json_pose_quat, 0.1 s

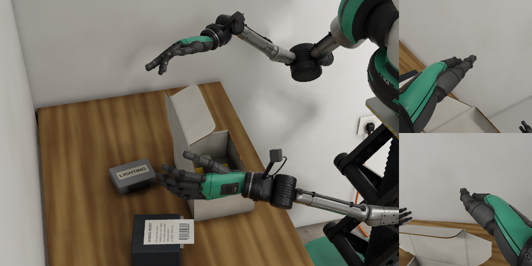R 578 -217 280, 46 68 -57, 87 -22 44, 10, tips 59 94 83, 28 101 122, 5 136 119, -20 128 114, -40 89 106. L 647 44 240, 38 -92 11, -92 -38 -3, 23, tips 69 -88 87, 31 -122 114, 6 -131 121, -20 -122 116, -44 -103 100. Base. Camera 968 1063 1133, -25 -75 -61, -94 33 -1
{"right": {"position": [0.578, -0.217, 0.280], "rotation": [0.097, -0.634, -0.619, -0.454], "gripper": 0.010, "thumb": [0.059, 0.094, 0.083], "index": [0.028, 0.101, 0.122], "middle": [0.005, 0.136, 0.119], "ring": [-0.020, 0.128, 0.114], "little": [-0.040, 0.089, 0.106]}, "left": {"position": [0.647, 0.044, 0.240], "rotation": [0.405, 0.549, -0.379, 0.625], "gripper": 0.023, "thumb": [0.069, -0.088, 0.087], "index": [0.031, -0.122, 0.114], "middle": [0.006, -0.131, 0.121], "ring": [-0.020, -0.122, 0.116], "little": [-0.044, -0.103, 0.100]}, "base": [0.000, 0.000, 0.000]}

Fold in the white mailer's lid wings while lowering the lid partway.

{"right": {"position": [0.588, -0.231, 0.276], "rotation": [0.148, -0.633, -0.573, -0.499], "gripper": 0.008, "index": [0.027, 0.095, 0.123], "middle": [0.005, 0.140, 0.115], "ring": [-0.021, 0.133, 0.109], "little": [-0.039, 0.084, 0.107]}, "left": {"rotation": [0.406, 0.549, -0.379, 0.625], "thumb": [0.068, -0.088, 0.087]}}
